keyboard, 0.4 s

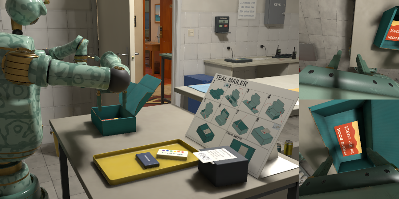R -173 377 1351, 0 100 0, 92 0 39, 105. L -355 317 1575, -1 100 0, 29 0 -96, 46. Base. Camera 478, 0 25 97, 100 0 0

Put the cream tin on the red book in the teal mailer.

R> d38 r8 s111 q1 x31
